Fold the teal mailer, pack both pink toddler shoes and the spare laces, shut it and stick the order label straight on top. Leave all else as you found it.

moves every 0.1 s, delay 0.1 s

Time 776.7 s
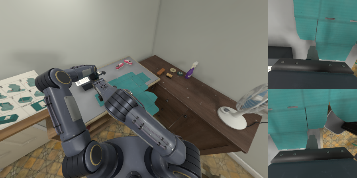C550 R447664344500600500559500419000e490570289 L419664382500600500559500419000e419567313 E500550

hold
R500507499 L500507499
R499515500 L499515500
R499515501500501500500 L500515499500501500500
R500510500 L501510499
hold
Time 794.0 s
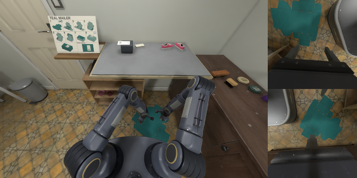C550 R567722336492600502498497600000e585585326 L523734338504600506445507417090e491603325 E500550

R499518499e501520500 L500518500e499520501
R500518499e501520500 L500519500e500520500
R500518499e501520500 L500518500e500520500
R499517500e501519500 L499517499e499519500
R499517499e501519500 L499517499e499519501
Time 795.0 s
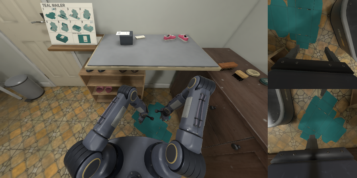C550 R567721337492600502498497600000e585584325 L523734338504600506445507417090e491602325 E500550

R500520499e501522500 L500520500e499522501
R500519499e501521500 L499520499e499521501
R500518499e500520500 L499518500e499520500
R499519500e501520500 L500518500e499520500
R499519500e501521500 L500519499e499521500
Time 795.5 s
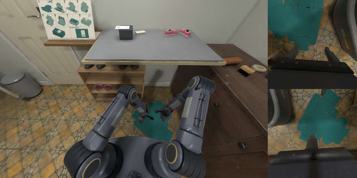C550 R567721336492600502498497600000e585585326 L523734338504600506445507417090e491602325 E500550

R500516500e502518498 L500516500e499518500
R500513499e503515497 L499514500e498516500
R500509499e502512498 L499510500e499512500
R500506500e501508499 L500506499e499507501
R499504500 L500503499
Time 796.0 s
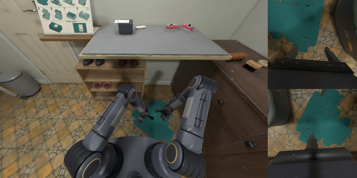C550 R567719336492600502498497600000e585584325 L523732338504600506445507417090e491602325 E500550

hold
hold
hold
R500500499 L500501500
R500503499e502504499 L500503500e500505500
R500508499e502510499 L500508499e500510500
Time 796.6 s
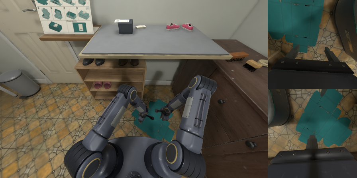C550 R567720337492600503498497600000e585585325 L523732338504600506445507417090e490602325 E500550

R500514500e502515499 L499514499e499516500
R499519500e501520500 L500519500e499521501
R499524500e499525502 L500525500e500526501
R500526500e498527504 L500527500e501528500
R500522499e500523502 L499522500e501523500
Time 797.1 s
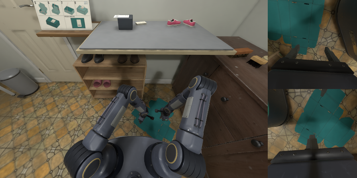C550 R567720337492600502498497600000e585585325 L523733338504600506445507417090e491603325 E500550

R500518499e501519500 L500517500e500519500
R500517500e500519500 L500517500e500519500
R499518500e500520500 L500519499e499520500
R499519500e501521500 L500519500e499521500
R500520500e500521500 L500519500e499521500
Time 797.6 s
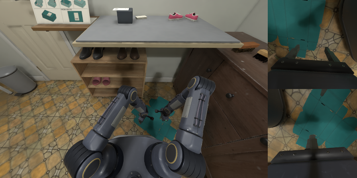C550 R567721336492600502498497600000e585586326 L523734338504600506445507417090e491603325 E500550

R500521500e501522500 L500520500e499522500
R500521499e501522500 L500521499e500522500
R500519499e501521500 L500520500e500521500
R500519500e500520500 L499519500e500521500
R500519500e501521500 L499519500e499521501
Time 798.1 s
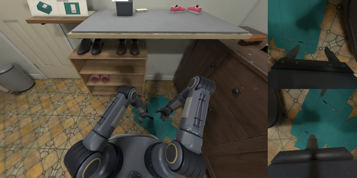C550 R567721336492600502498497600000e585586326 L523734338504600506445507417090e491603325 E500550

R499518500e501520500 L500518500e499520501
R499517500e501518499 L500517500e500519500
R500514500e502516497 L500515499e499517500
R500507499e503509497 L500508500e498510500
Re503504498 L500502500
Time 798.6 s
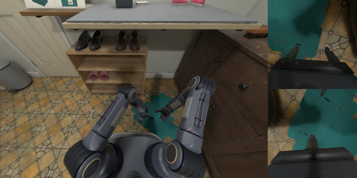C550 R567720337492600502498497600000e585585325 L523733338504600506445507417090e491602325 E500550

R500500500e500501500
Re499501501
hold
hold
R502503512501501500500 L501504498497501496500
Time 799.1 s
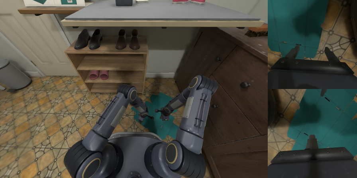C550 R567719337492600502498497600000e585584325 L523732338504600506445507417090e491602325 E500550

R505508525503502499500 L503507497494502490500
R508512538504502498500 L504511496491503485500
R510515547505503497500 L506513495489504482500
R511516550506504497500 L506513495490504480500
R511515550506503498500 L505512495493503480500
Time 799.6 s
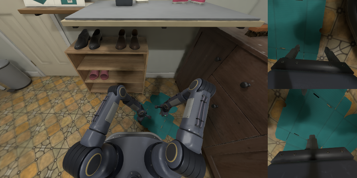C550 R570724352494600508502492600000e589592326 L525736336524597493443508418090e470613334 E500550

R511515552506503498500 L503511496499503481500
R512516552506504497500 L502510496506503482500
R510517550506503497500 L500509496513502482500
R510519548506503497500 L498508496517501483500
R509523541505503498500 L498505495516500487500
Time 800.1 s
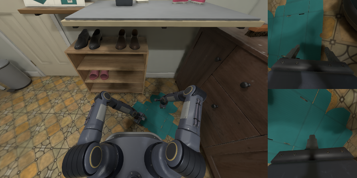C550 R576734379499598518507482598000e589610329 L527743334555584494444531423090e446633334 E500550

R507528535505502498500 L498504496513500490500
R505529520 L499502499508500494500
R501526506 L500500500
R500516501
hold
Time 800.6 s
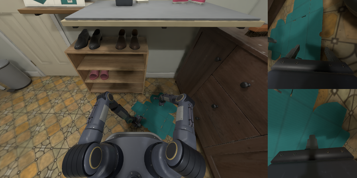C550 R579748394502597523510477597000e585631329 L526745333567574509451553431090e450632334 E500550

R500499501
R500499500
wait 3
R501498501
L501500501
R500499500
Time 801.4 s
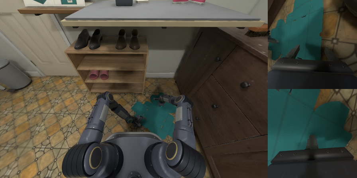C550 R579749394502597524509476597000e585633329 L526744333567574509451553431090e450632334 E500550

L500499500
hold
R500501500 L500500500
R499506499 L501502500
R499509498 L501503500
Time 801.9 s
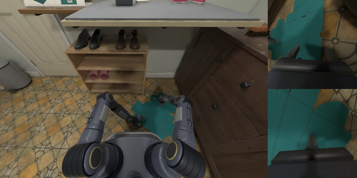C550 R579750394502597524509476597000e584634329 L526745333566574509451553431090e450632334 E500550

R499509498 L502504501
R500505500 L502503502
R500502500
hold
hold
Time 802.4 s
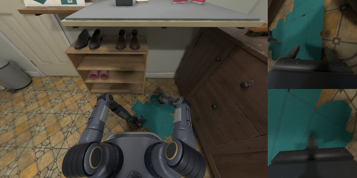C550 R579753394502597524509476597000e584637328 L527746334567574509451553431090e450635334 E500550

L502500503
L504500507
L504500507
L504499506501500499500
L502495502505500496500
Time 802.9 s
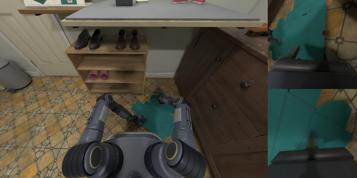C550 R579753394502597524509476597000e584637328 L529747336566574509450553431090e449636334 E500550

L501492500509500493500
L499489499512500491500
L499487499513500491500
L499487500512500491500
L500487501511500491500
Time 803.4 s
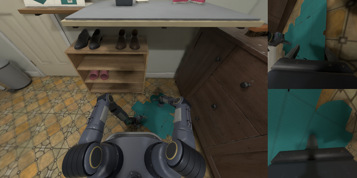C550 R579753394502597524509476597000e584638328 L529742336575562522458571443090e450636334 E500550

L502488503510500493500
L505489505508500494500
L506492507506500495500
L507494509504500496500
L508496510503500498500
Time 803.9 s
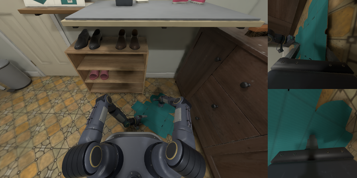C550 R579753394502597524509476597000e584637328 L530736339582549530467583454090e447639333 E500550

L508497509
L505498506
hold
hold
R499486499 L500500500500500500460
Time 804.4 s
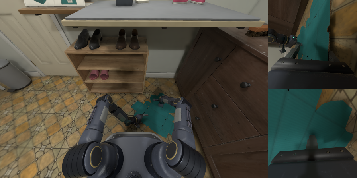C550 R579753394502597524509476597000e584637328 L533736342582548531468584456090e448639333 E500550

R500471497500501500500 L500500500500500500460
R503458490500506501500 L499500499500500500460
R504454478498510502500 L498502498500500500460
R506450469498514502500 L498503498500500500460
R506452463498517502500 L498504498500500500460
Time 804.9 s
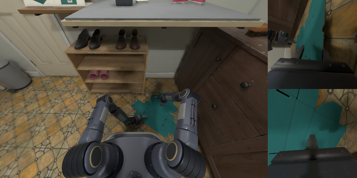C550 R580738389503597523517477596000e587617330 L532736341582548531468584456057e448639333 E500550

R507455460497518502500 L499504498500500500460
R507455457497519503500 L499503498500500500471
R507456457497519503500 L499501499
R506456458497519503500
R506456457497519503500
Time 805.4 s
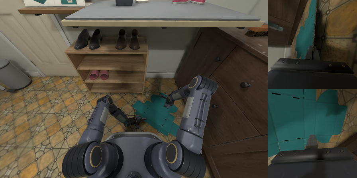C550 R584711366506598517552482584000e586585325 L532738341583547531468584456003e448641332 E500550

R507455457497519503500
R507456458496519502500
R507457458497519502500
R507456458497519503500
R507455457497519503500
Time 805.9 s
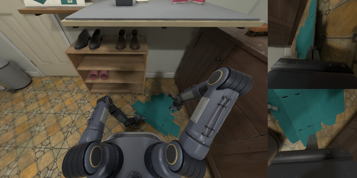C550 R589688343506599511579489561000e586560308 L532738341583547531468584457003e448641332 E500550

R506456458497519503500
R507456457497519503500
R507456458497519503500
R507455457497519503500
R507455457497519503500
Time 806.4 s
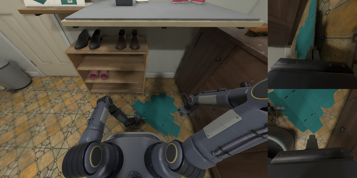C550 R593664320503600505596495529000e586542278 L532738341583547531468584457003e448641332 E500550

R507458460497518502500
R506463465497516502500
R504473475498511502500
R502485486498506501500
hold
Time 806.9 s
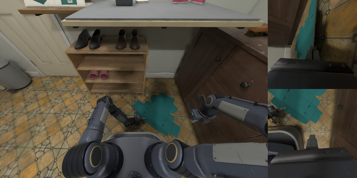C550 R596646304500600501600500504000e579535248 L532738341583547531468584457003e448641332 E500550

R500499499
R500499500500500500500
L499498499
L497487499498499501500
L494473499497498502500
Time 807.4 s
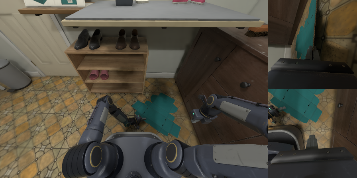C550 R596645303500600500600500502000e578535246 L531737341582547531468584456003e448641332 E500550

R500499499 L490458499497496502500
L488449498497496502500
L487443498496496502500e485443505
L487442498496496502500
L487443498497496502500
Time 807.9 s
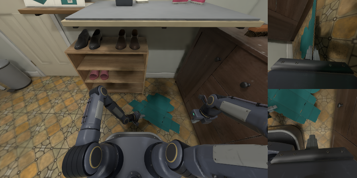C550 R596645302500600500600500502000e578535246 L526715340578552534468580449003e443618336 E500550

L487443498497496501500
L486444497496496501500
L484444498495496502500
L481446497494495503500
L478449497492493503500
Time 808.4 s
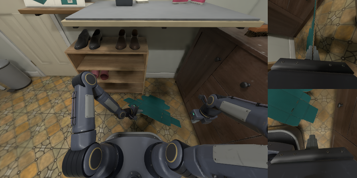C550 R596645302500600500600500502000e578535246 L517682338572560536469573439003e437583329 E500550

L474450496490492504500
L469453496488491505500
L466453496486489505500
L465454496484489504500
L466455496483490504500
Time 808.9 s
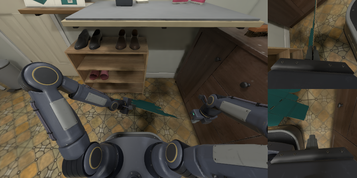C550 R596645302500600500600500502000e578535247 L501656335560573532476554420003e424552302 E500550

L465454497483490504500e471484443
L468452497484490503500e487483446
L472448497484491502500
L476447498484493502500
L480447498485494501500
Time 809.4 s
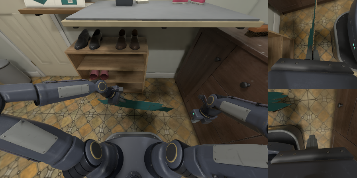C550 R596645303500600500600500502000e578535247 L484631333550585516489525404003e413542272 E500550

L480444498485494501500
L480446499486494501500
L483456499488495500500
L487466500491496500500
L493481501495498500500
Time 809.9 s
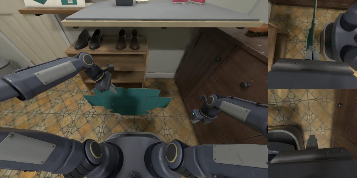C550 R596645303500600500600500502000e578535247 L475606331548588500499501400003e417538260 E500550

hold
hold
hold
L499499500
R500498500 L499497500
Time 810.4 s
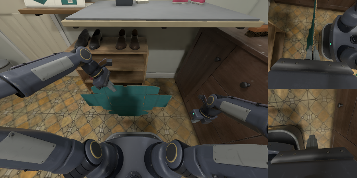C550 R596645303500600500600500502000e578535247 L473602331548588497500497400003e417538261 E500550

R500495500e499495500 L500494500e500496500
R500491500e499491501 L500491500e500491500
R500488500e500487501 L500488500e500487500
R500486499e501485501 L500485499e499485500
R500483499e500482500 L500482499e499482500
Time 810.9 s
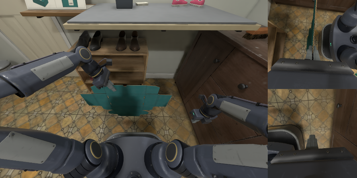C550 R596645303500600500600500502000e578536247 L473601331548588497500497400003e417539261 E500550

R500479500e500480500 L500479499e500480500
R500476500e499479498 L500476500e501479499
R500473500e498479495 L500473500e501479499
R500476499e499480497 L500475499500500499500e500480499
R500478499e500479499 L500477499e500479499
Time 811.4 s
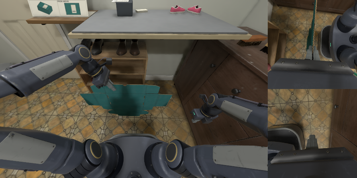C550 R596643303500600500600500502000e578536246 L473600331548588497500497400003e417539261 E500550

R500480499e500479501 L500480499e500479500
R500479500e500479501 L500479500e500479500
R499480500e500480500 L500480500e500480500
R499478500e500480499 L500478500e500480500
R500479499e500479500 L500479499e500479500
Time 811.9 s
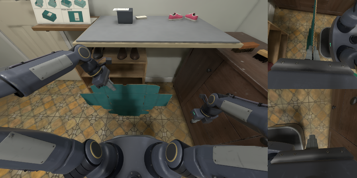C550 R596643303500600500600500502000e578536245 L473600331548588497500496400003e417539260 E500550

R500480499e500479500 L499479499e500479500
R500480499e500479501 L500479499e500479500
R500478500e500479500 L500478499e500479500
R500479500e500479500 L500479499e500479500
R500480500e500480500 L500480500e500480500
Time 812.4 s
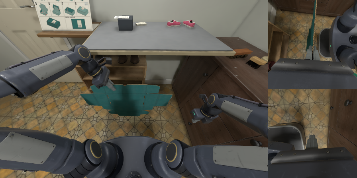C550 R596643303500600500600500502000e577536245 L473600331548588497500496400003e417539260 E500550

R500480499e500480500 L500479500e500479500
R500480499e500480500 L500480499e500480500
R500478499e500480499 L500478499e500480499
R500478500e500480499 L500478499e500480500
R500479500e500480500 L500478499e500480500
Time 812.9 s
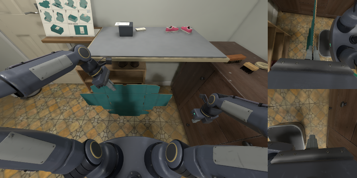C550 R596643303500600500600500502000e578536245 L473600331548588497500496400003e417539260 E500550

R500481499e500480501 L499480499e500480500
R500480499e500479501 L499479500e500479500
R500480499e500479501 L500480500e500479500
R499478500e500479499 L500479499e500479500
R499479500e500479500 L500479499e500479500
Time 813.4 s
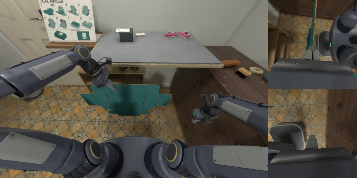C550 R596644302500600500600500502000e578536245 L473600331548588497500497400003e417539260 E500550

R500478499e500479500 L500477499e500479500
R500479499e500479500 L500478499e500479500
R500479499e500480500 L500479499e500480500
R500479499e500479500 L500478500e500479500
R500479500e500479500 L500478500e500479500
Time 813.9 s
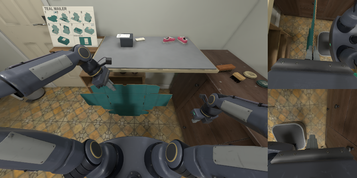C550 R596643302500600500600500502000e578536245 L473600331548588497500496400003e417539260 E500550

R500479500e500480500 L500479499e500479500
R500480499e500480500 L500480499e500480500
R500480499e500480500 L500480499e500480500
R500479499e500479500 L500479499e500479500
R500479499e500479500 L500478499e500479499
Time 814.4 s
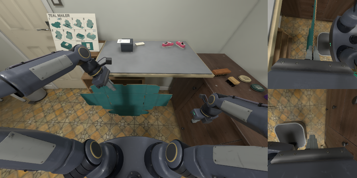C550 R596643303500600500600500502000e578536245 L473600331548588497500496400003e417539260 E500550

R500479499e500479500 L499478499e500479500
R499478500e500479500 L500478499e500479500
R499479500e500479500 L500479499e500479500
R500480499e500479501 L500480499e500479500
R500484499e501479504 L500484499e500480501
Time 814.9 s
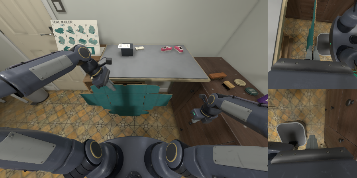C550 R596643303500600500600500502000e578535245 L473600331548588497500496400003e417538260 E500550

R500487499e502483504 L500487499e499483501
R500491499e501489502 L500490499e500489501
R500494499e500494500 L499493499e500494500
hold
hold
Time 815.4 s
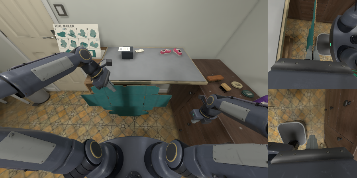C550 R596645302500600500600500502000e578535247 L473602331548588497500496400003e417538261 E500550

hold
R500497500 L500497499
R500493500e500494499 L500493499e500494500
R499487499e500488500 L500487499e500488500
R500482499e500482500 L500481499e500482500
R500478499e499480498 L500477499e501480499
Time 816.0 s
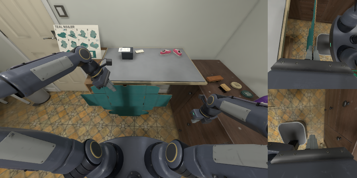C550 R596645303500600500600500502000e578535246 L473601331548588497500497400003e417538261 E500550

R500474499e498479496 L500474499e501479499
R500474499e498479496 L500474499e501479499
R500477499e500479499 L499477500e500479500
R500479499e500479500 L500479499e500479500
R499479500e500479500 L500479499e500479500
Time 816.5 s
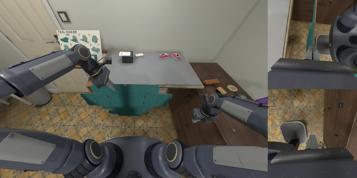C550 R596643303500600500600500502000e577535245 L473600331548588497500497400003e417538260 E500550

R499478499e500479500 L500477499e500479500
R500479499e500479500 L500478499e500479500
R500479499e500479500 L500479499e500479500
R500479499e500479500 L500479499e500479500
R500479499e500479501 L499479499e500479500
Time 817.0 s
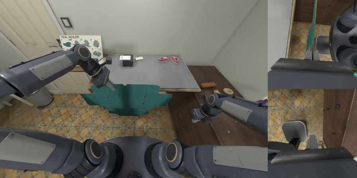C550 R596643303500600500600500502000e578534245 L473600331548588497500496400003e417537260 E500550

R500479499e500479501 L499479499e500479500
R500479499e500480500 L500479499e500480500
R500480499e500480500 L500479499e500480500
R500480500e501480501 L500480499e500480500
R499484499e502480503 L500483499e500480501
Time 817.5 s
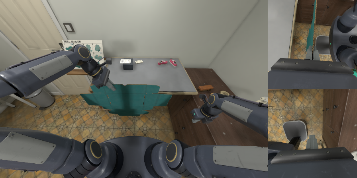C550 R596643302500600500600500502000e577535245 L473600331548588497500496400003e417538260 E500550

R499488499e502483504 L500488499e499483501
L500495499
hold
hold
hold
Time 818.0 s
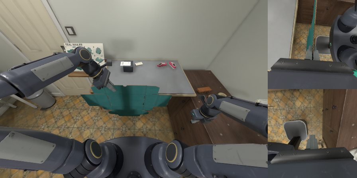C550 R596645303500600500600500502000e578535247 L473602331548588497500496400003e417538261 E500550

hold
R497498510502501505510 L488498499499497494500
R493497522504503510515 L474498500497494488500
R490497533506504515500 L460498501494491483500
R487496541508505518520 L451497502493489479500
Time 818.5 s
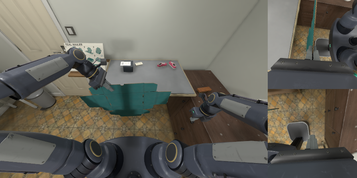C550 R594645307493600502600507500000e579535250 L468601331556583498504494400003e418537258 E500550

R486496545508505520500 L447497503493488477500
R486496545508505520506 L448497502493489478500
R486496545509506520500 L449497501493489478500
R485496545509506521506 L449497502492489477500
R486495543509506521500 L455500504491489477500
